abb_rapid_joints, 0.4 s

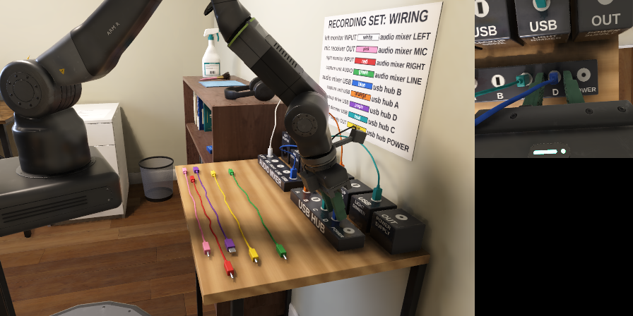R joints 39 60 74 17 26 -34, 539 -428 812, 36 -12 -93, -32 -95 0, 29. Torso joints 478. Base. Camera 19 -835 1153, 52 79 -34, 84 -55 0
MoveAbsJ [38.8,59.8,73.6,17.0,26.5,-34.2], vmax, fine, tool0;
g_MoveTo 28.7;
Set_torso [478.0];
Set_base [0.0,0.0,0.0];

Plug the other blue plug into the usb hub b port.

MoveAbsJ [38.7,59.6,73.6,16.6,26.9,-33.7], vmax, fine, tool0;
g_MoveTo 0.0;
Set_base [-0.1,-0.2,0.0];
